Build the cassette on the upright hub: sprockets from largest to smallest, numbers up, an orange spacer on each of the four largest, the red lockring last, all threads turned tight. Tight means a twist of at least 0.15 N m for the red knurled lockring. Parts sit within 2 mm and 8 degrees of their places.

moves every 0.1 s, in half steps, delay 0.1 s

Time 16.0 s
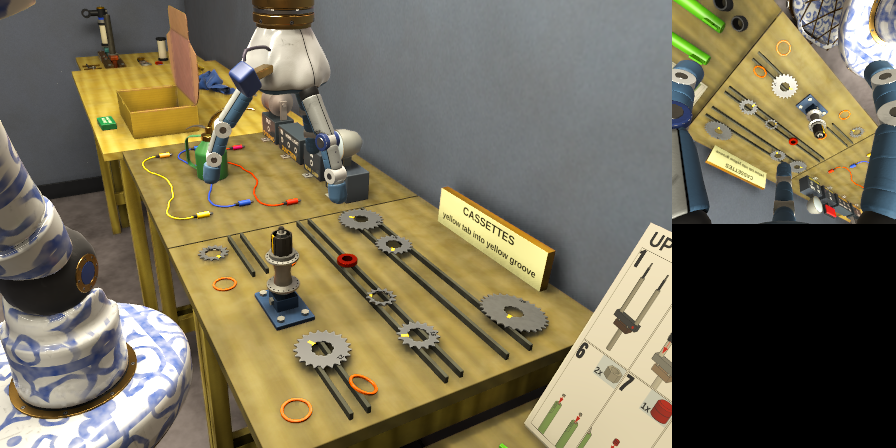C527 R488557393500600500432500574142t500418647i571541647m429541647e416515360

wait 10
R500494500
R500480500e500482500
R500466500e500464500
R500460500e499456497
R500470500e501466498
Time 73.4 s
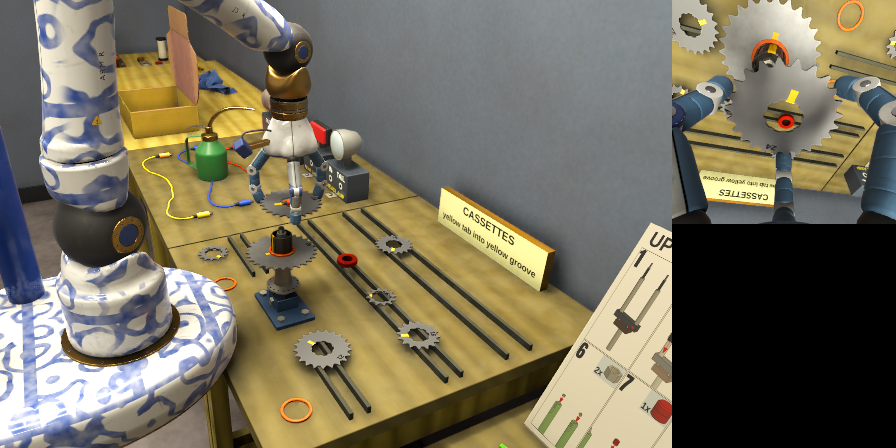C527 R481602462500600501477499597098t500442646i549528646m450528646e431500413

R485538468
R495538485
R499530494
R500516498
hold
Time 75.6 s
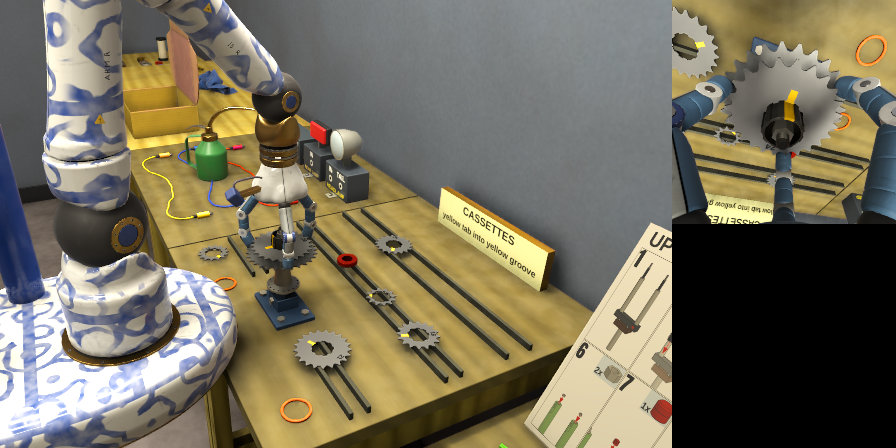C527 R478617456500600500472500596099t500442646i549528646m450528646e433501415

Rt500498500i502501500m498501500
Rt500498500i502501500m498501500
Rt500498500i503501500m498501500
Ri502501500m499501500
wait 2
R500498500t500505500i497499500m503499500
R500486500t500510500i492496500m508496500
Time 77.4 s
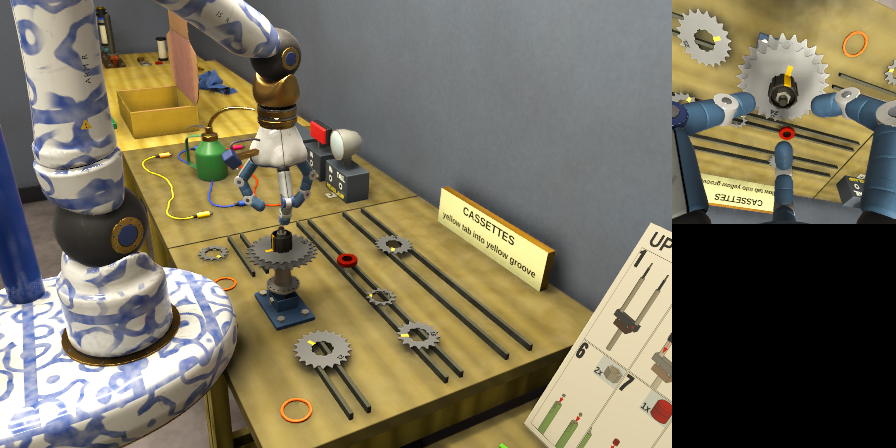C527 R478602456500600500472500596052t500466638i529517635m471517635e427500407

Rt500498497m497502500
B495501500
B484505500
Rt500500498 B474508500
B472508501
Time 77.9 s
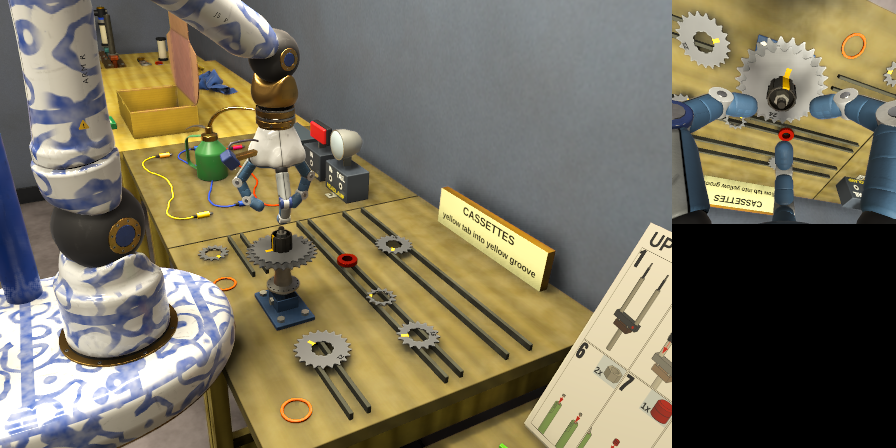C527 R477603456500600500472500596050t500466635i528516634m472516634e424500406

Rt500501499 B480506501
hold
hold
hold
hold
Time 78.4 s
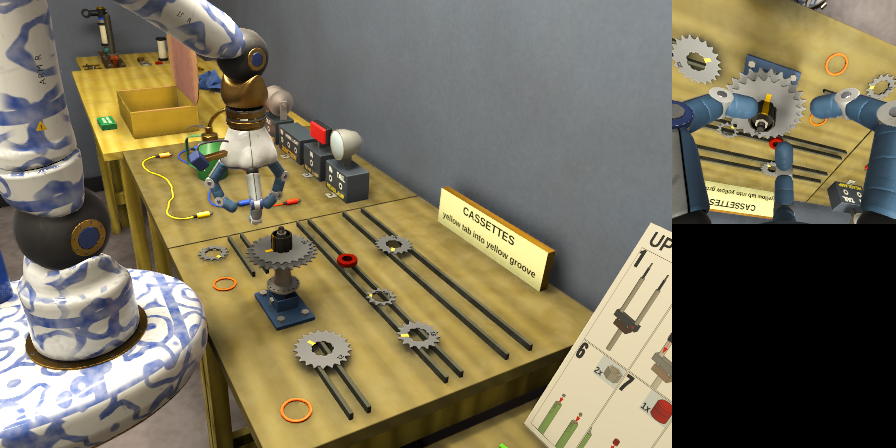C527 R467602454500600500472500596050t500467634i529517634m471517634e416500405

hold
hold
hold
hold
R503498490
R508498477
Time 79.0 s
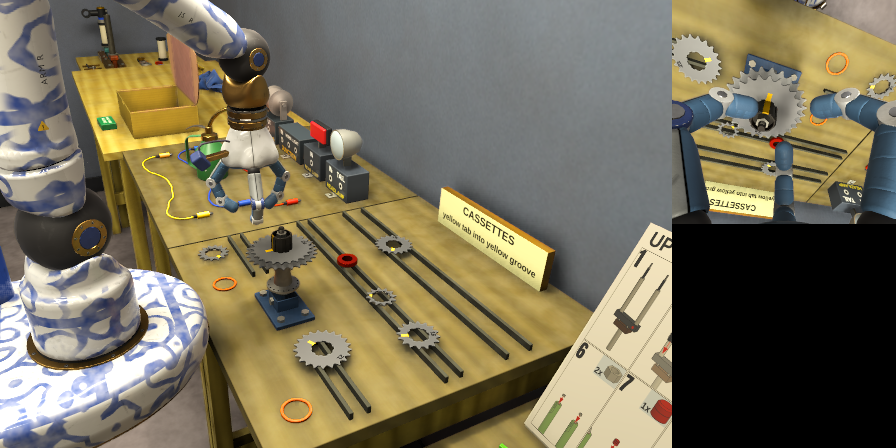C527 R467602454500600500472500596050t500467634i529517634m471517634e416500405

R517498453500502500500
R523502432
R529516414500502500500
R531530409500502500500
R531546411498504500500
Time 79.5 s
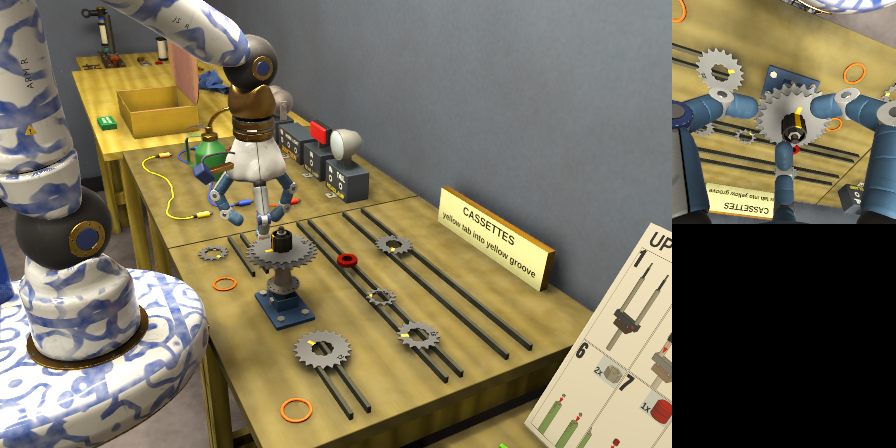C527 R472603441500600501473499596050t500467634i529517634m471517634e414500400

R531558415
R528564420
R526568422498502500500
R526570422
R528572422498502498500
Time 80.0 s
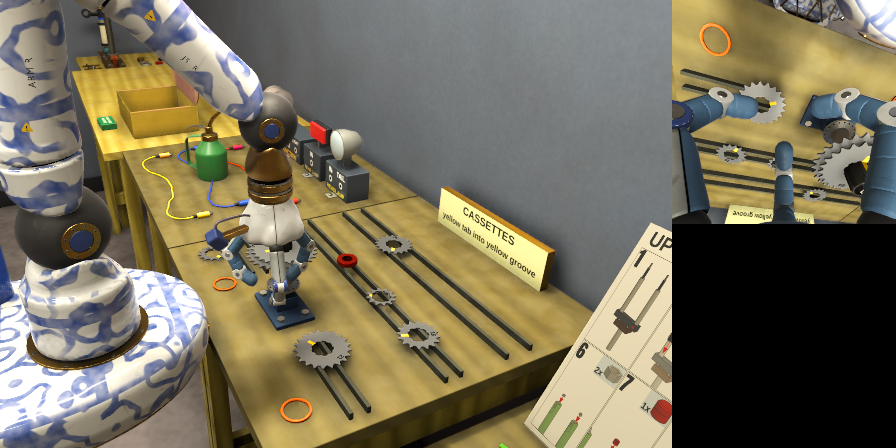C527 R480618419499600501475499597050t500467634i529517634m471517634e421500406

R528570422498502498500
R528570422498504498500
R525566432
R520562444
R512548465
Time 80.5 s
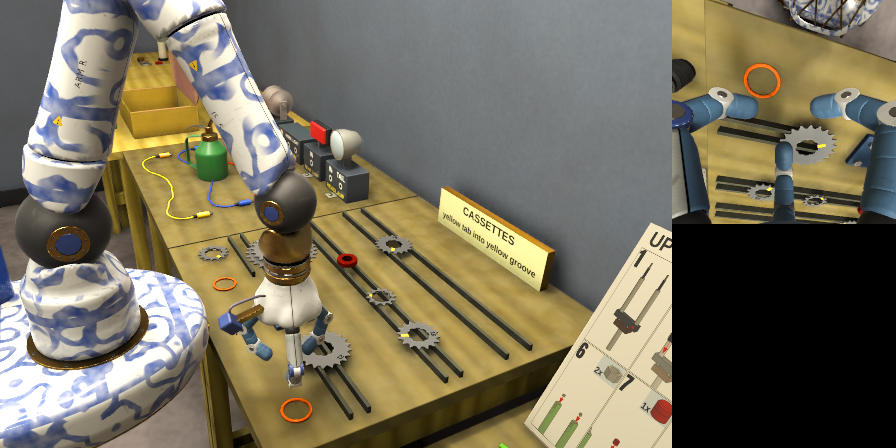C527 R486636400500600501477499597050t500467634i529517634m471517634e444506415

R506534482
R501516494
hold
hold
R500500502
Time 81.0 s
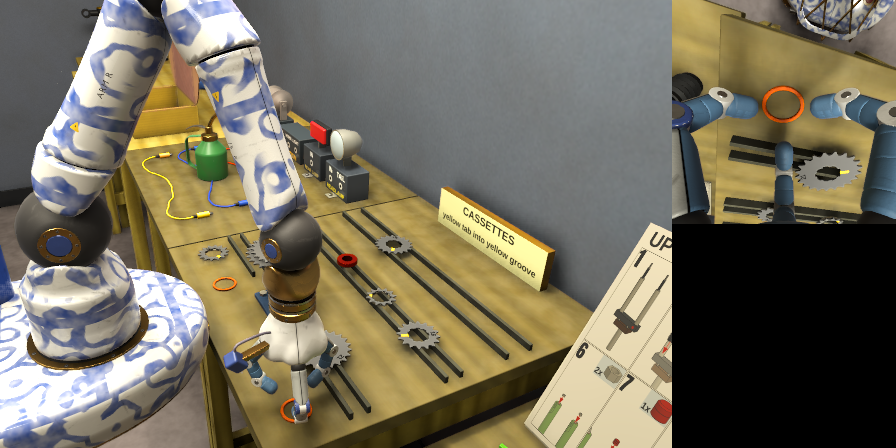C527 R488644395500600500477500597050t500467634i529517634m471517634e454510414

hold
hold
R502510500500492500500
R504520502500482500500
R506528503500478500500
R504528500500482500500
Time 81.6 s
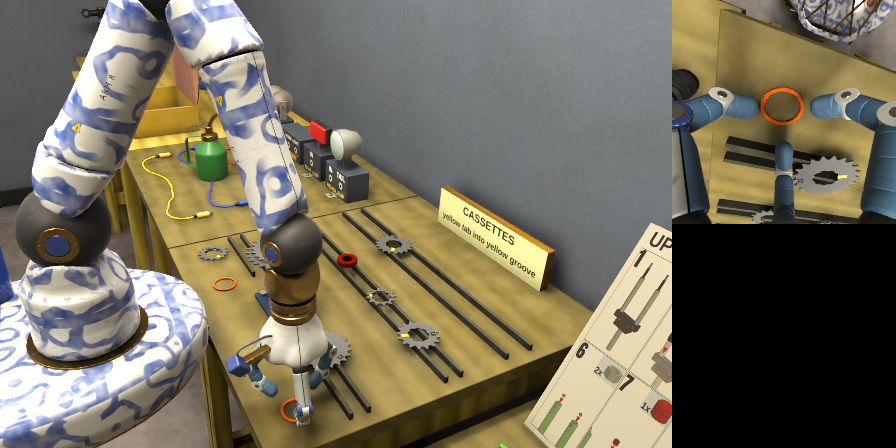C527 R488646395500600500471500596050t500467634i529517634m471517634e456511413

R502526500500490500500
R500520500500496500500
R500510500
R500506500t500502499i498498499m503498499
Rt500504499i496497499m505497499
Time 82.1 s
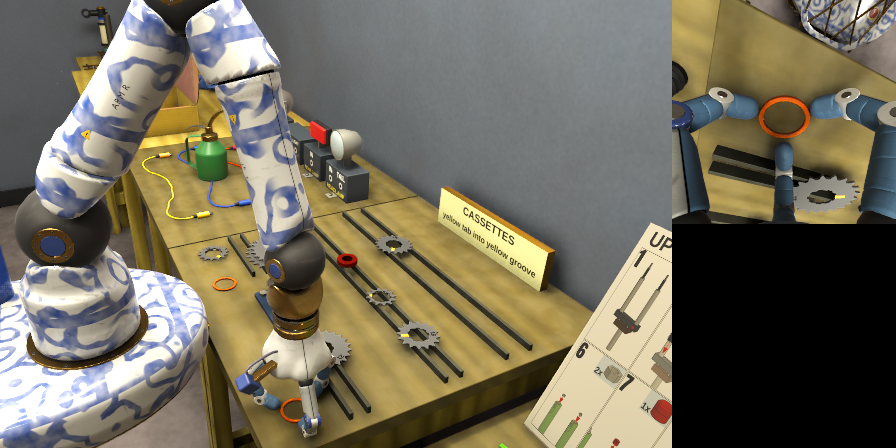C527 R489651395500600500463500593050t500467634i529517634m471517633e461514411

Ri495497499
Rt500503500m504498500
Ri496498500m504498500
Ri496498500m504498500
Ri500500501m500500501
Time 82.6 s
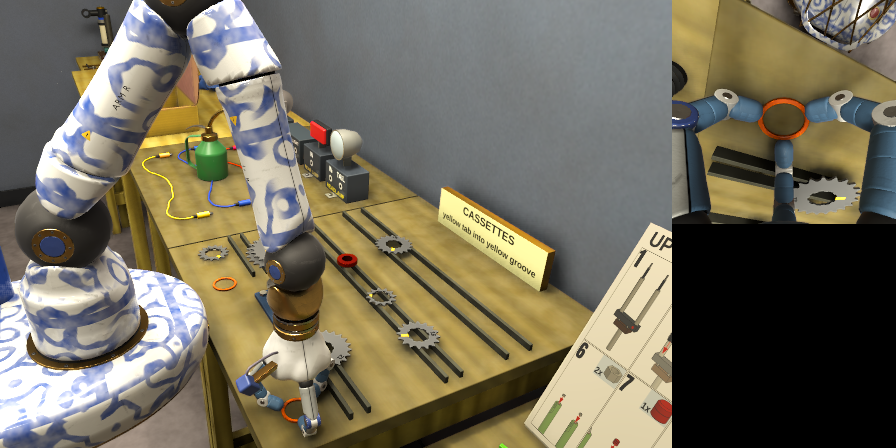C527 R489651395500600500463500593039t500471632i524514632m477513632e461514411

Rt500503499i498499499m502499499
R498500500t500505498i496498498m504498498
R498490500
R500480500t500504499
R500472500i496497498
R500472500t500504499i495497498m505497498
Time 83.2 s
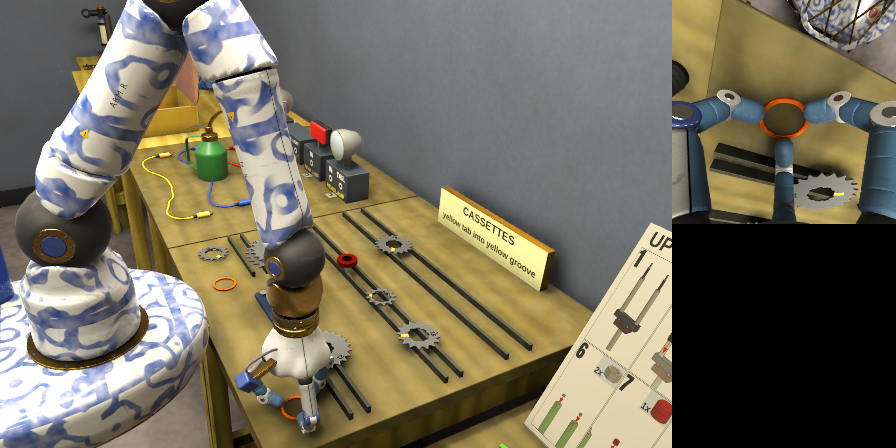C527 R489649395500600500463500593037t500473632i523514632m477513632e459513411

R500482500t500504498i494496497m506496497
hold
hold
R500486504
R499470510
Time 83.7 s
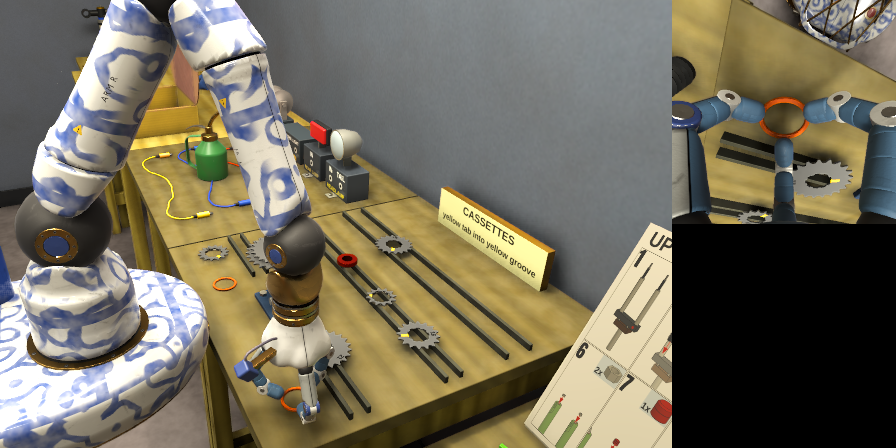C527 R489646395500600500463500593037t500473632i523514632m477513632e456511412

R495450528500504500500
R491434547500506500500
R487422565500508500500
R487416573500510502500
R488414575500512502500
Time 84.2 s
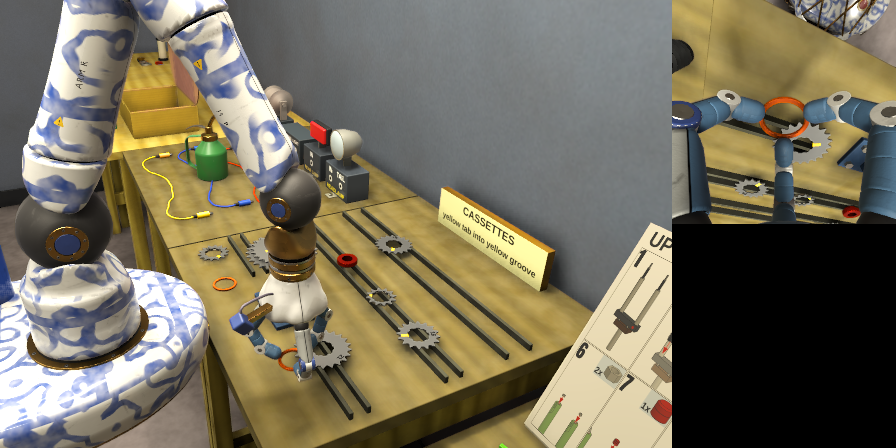C527 R487632404500600500466500594037t500473632i523513632m477513632e439504415

R488414575500510502500
R486416581502510500500
R485424587502510500500
R485438595500512502500
R486454605500514502500
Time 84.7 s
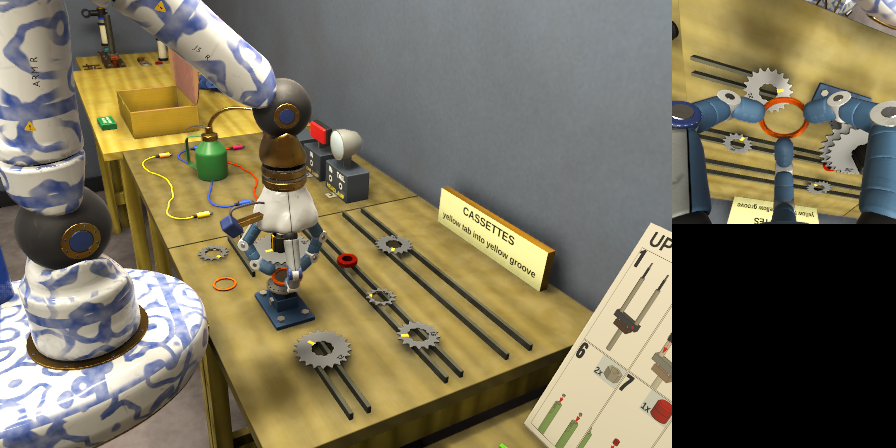C527 R484610425501600500475500597037t500473632i523513632m477513632e420500406

R483474611502516502500
R483494609502516500500
R485514591502514500500
R489530569502510500500
R494536538t500505498i493496497m507497497
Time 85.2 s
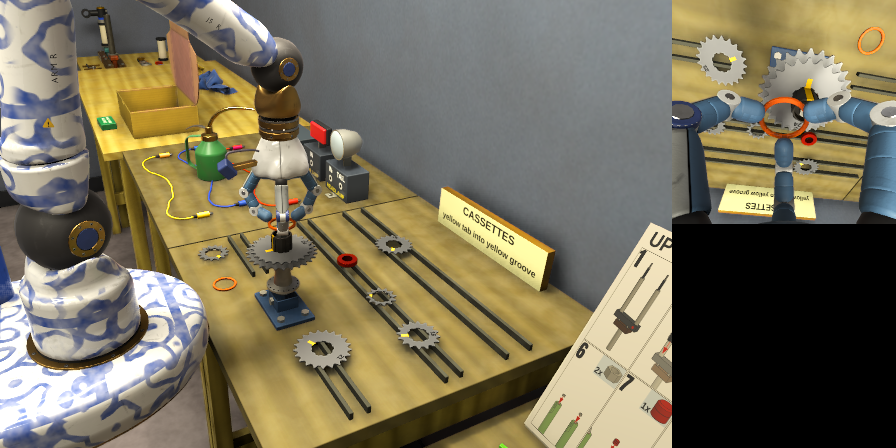C527 R479605451500600499488501599037t500473632i523513632m477513632e422500411

R498532516
R500518504
hold
hold
R500500500
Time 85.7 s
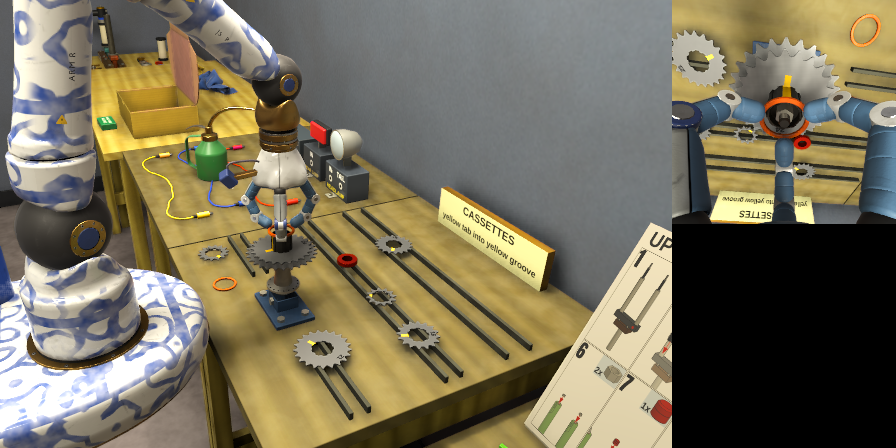C527 R479611456500600500490500600037t500473632i523514632m478513632e425501417

hold
R500502500
R500504500500502502500
R500506500
R500508500
R500512500
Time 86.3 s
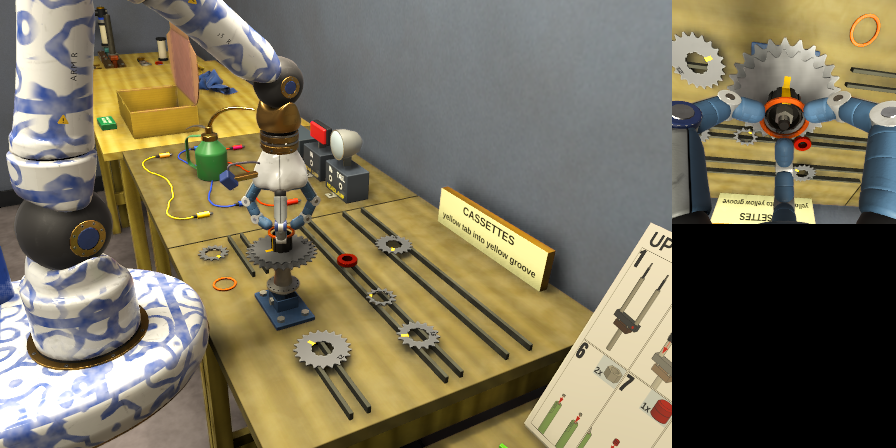C527 R479612456499600500491500600037t500473632i523514632m478513632e426501417

R500514500
R500520500
R500524498
R500524500
R500518500
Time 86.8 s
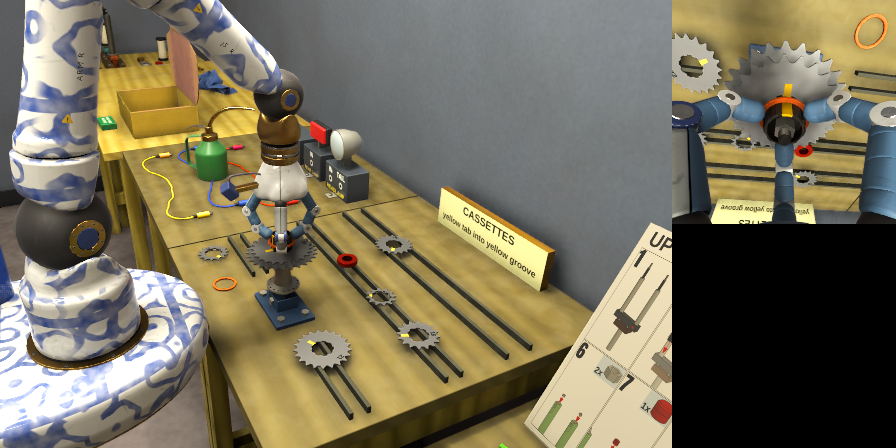C527 R479617456499600500491500600037t500473632i523514632m478513632e428502420

R500510500
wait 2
Rt500504498i495497497m506498497
Rt500501499i498499499m502499499
Rt500499500i501500500m499500500
Rt500498500i501501500m499501500
Rt500497500i502501500m498501500
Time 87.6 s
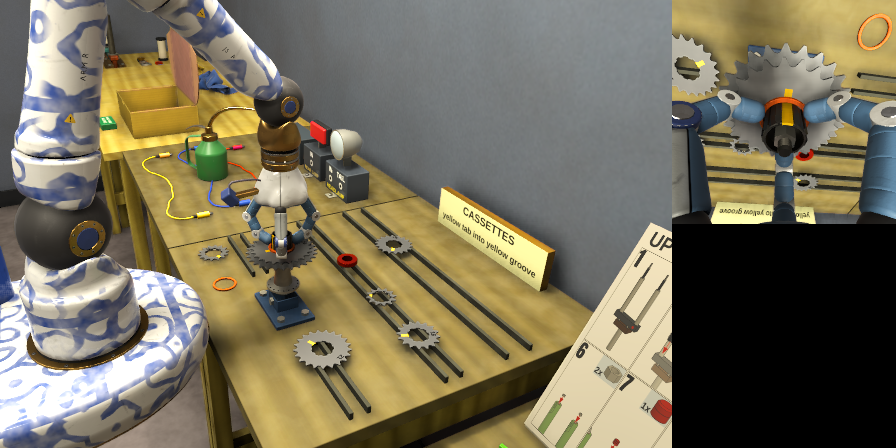C527 R479619456499600500491500600037t500473632i523514632m477513632e429502421

Rt500496500i503502500m497502500
Rt500496501i504502501m495502501
Rm496502501
R500498500
R500488500
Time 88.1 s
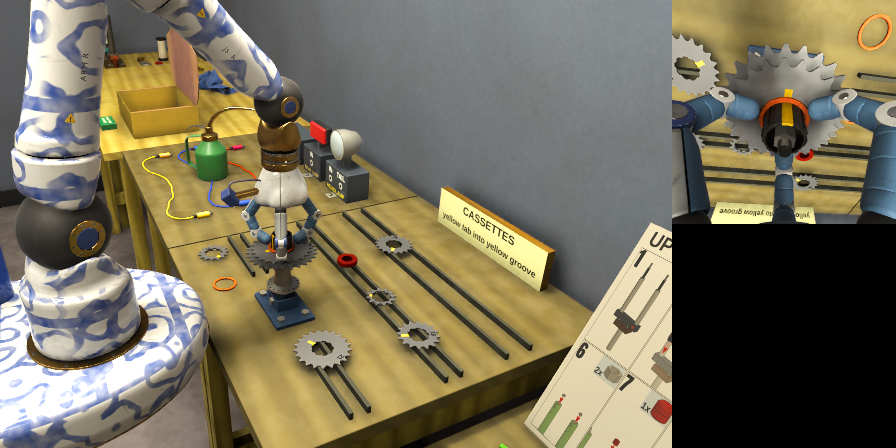C527 R479619456499600500491500600047t500468633i527516633m473515633e429503421

R500474500t500498502i503502503m497502503
R500452498t500494507i508504510m493504510
R502438496t500489512i511506512m489506512
R507444487500508500500t500485510i514508509m486508509
R515460473500518500500t500483506i514508505m486508505
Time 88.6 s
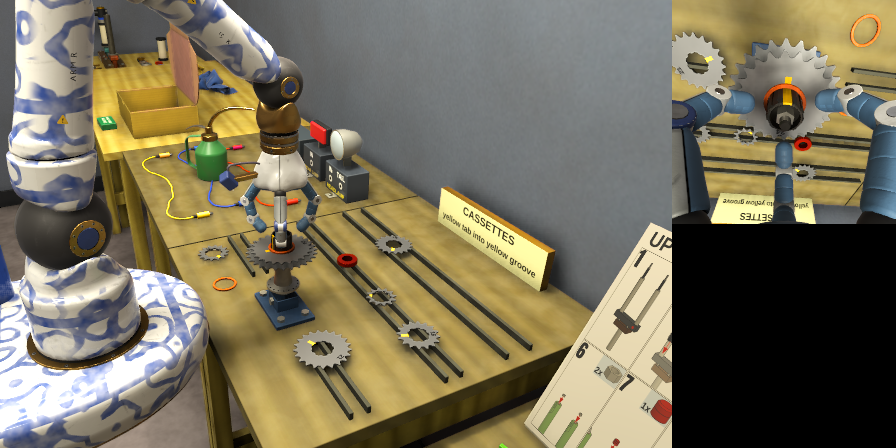C527 R479610456500600500491500600064t500461641i535520642m465520642e425501416

R524476460500528500500
R529488451500532500500i505503500
R532496445500536500500
R530500443500536500500t500498500
R530504443500536500500
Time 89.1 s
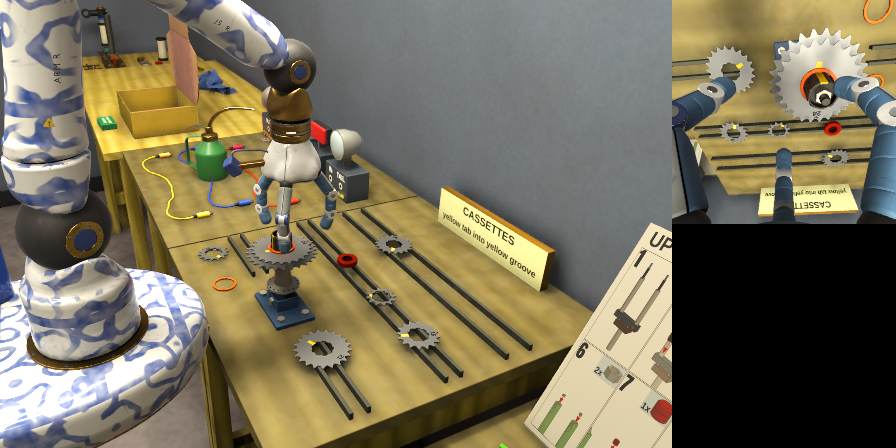C527 R485604445500600501516499599096t500445647i549528647m451528647e423501412

R530508445498536500500
R529514451498536500500
R526520456498536500500
R522528462500534500500
R519540468500534500500
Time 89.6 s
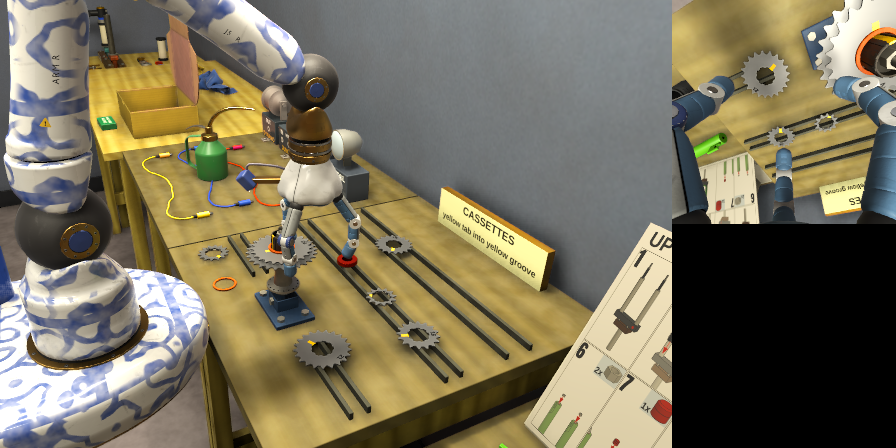C527 R492607432500600501547500588097t500443647i549528646m451528647e427501412

R515554475498534498500e533510531
R510566483498536498500
R507572489500534498500
R505576490500532500500
R505574494500520500500
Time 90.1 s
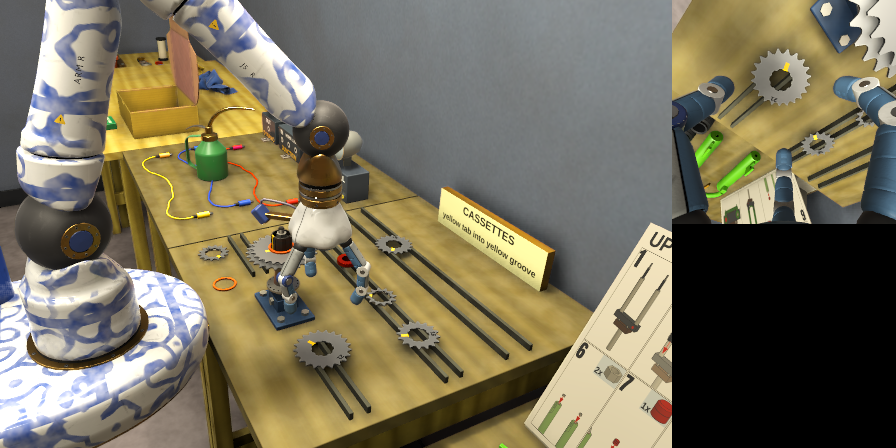C527 R496622426500600501572500570097t500443647i549528646m451528647e436504420

R502566498
R500550498
R500534500
R498516500
hold
